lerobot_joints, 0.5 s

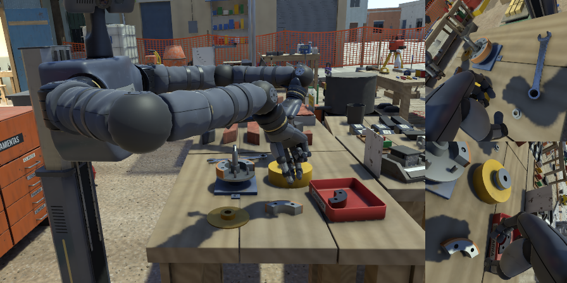R joints 93 44 -94 104 78 -57 -14, 569 -133 89, 28 -27 -92, 34 93 -17, 36, tips 15 21 124, 24 73 126, 7 72 125, -10 40 66, -21 39 60. L joints 87 38 -86 65 124 -96 -97, 555 215 86, 0 0 -100, 58 81 0, 15, tips 17 -26 106, 17 -68 107, 6 -44 74, -10 -41 66, -21 -38 59. Torso joints 641. Base. Camera 509 -911 415, -16 94 -29, 99 15 -5
{"right_j1.pos": 92.9, "right_j2.pos": 44.0, "right_j3.pos": -93.7, "right_j4.pos": 104.1, "right_j5.pos": 78.3, "right_j6.pos": -57.3, "right_j7.pos": -14.2, "right_grip.pos": 37, "right_thumb_x.pos": 14.8, "right_thumb_y.pos": 21.4, "right_thumb_z.pos": 124.1, "right_index_x.pos": 23.9, "right_index_y.pos": 72.6, "right_index_z.pos": 125.6, "right_middle_x.pos": 6.8, "right_middle_y.pos": 72.0, "right_middle_z.pos": 125.3, "right_ring_x.pos": -9.8, "right_ring_y.pos": 40.3, "right_ring_z.pos": 65.7, "right_little_x.pos": -21.4, "right_little_y.pos": 38.8, "right_little_z.pos": 59.6, "left_j1.pos": 86.9, "left_j2.pos": 38.0, "left_j3.pos": -86.1, "left_j4.pos": 64.7, "left_j5.pos": 123.6, "left_j6.pos": -96.0, "left_j7.pos": -96.6, "left_grip.pos": 16, "left_thumb_x.pos": 17.3, "left_thumb_y.pos": -25.6, "left_thumb_z.pos": 106.5, "left_index_x.pos": 17.3, "left_index_y.pos": -67.9, "left_index_z.pos": 107.4, "left_middle_x.pos": 6.4, "left_middle_y.pos": -43.5, "left_middle_z.pos": 74.1, "left_ring_x.pos": -9.8, "left_ring_y.pos": -40.5, "left_ring_z.pos": 65.6, "left_little_x.pos": -21.3, "left_little_y.pos": -38.5, "left_little_z.pos": 59.3, "t1.pos": 640.9, "forward.pos": 0.0, "left.pos": 0.0, "turn_left.pos": 0.0}

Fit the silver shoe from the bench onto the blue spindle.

{"right_j1.pos": 90.8, "right_j2.pos": 47.7, "right_j3.pos": -91.6, "right_j4.pos": 105.2, "right_j5.pos": 88.7, "right_j6.pos": -56.0, "right_j7.pos": -36.2, "right_grip.pos": 38, "right_thumb_x.pos": 14.9, "right_thumb_y.pos": 20.9, "right_thumb_z.pos": 124.4, "right_index_x.pos": 24.0, "right_index_y.pos": 72.8, "right_index_z.pos": 125.7, "right_middle_x.pos": 6.8, "right_middle_y.pos": 72.0, "right_middle_z.pos": 125.3, "right_ring_x.pos": -9.8, "right_ring_y.pos": 40.3, "right_ring_z.pos": 65.8, "right_little_x.pos": -21.2, "right_little_y.pos": 38.8, "right_little_z.pos": 59.7, "left_j1.pos": 86.9, "left_j2.pos": 38.0, "left_j3.pos": -86.1, "left_j4.pos": 64.7, "left_j5.pos": 123.5, "left_j6.pos": -96.0, "left_j7.pos": -96.6, "left_grip.pos": 16, "left_thumb_x.pos": 17.3, "left_thumb_y.pos": -26.2, "left_thumb_z.pos": 107.0, "left_index_x.pos": 17.3, "left_index_y.pos": -67.9, "left_index_z.pos": 107.3, "left_middle_x.pos": 6.4, "left_middle_y.pos": -43.4, "left_middle_z.pos": 74.3, "left_ring_x.pos": -9.9, "left_ring_y.pos": -40.5, "left_ring_z.pos": 65.4, "left_little_x.pos": -20.6, "left_little_y.pos": -38.7, "left_little_z.pos": 58.7, "t1.pos": 640.9, "forward.pos": 0.1, "left.pos": 0.0, "turn_left.pos": 0.0}
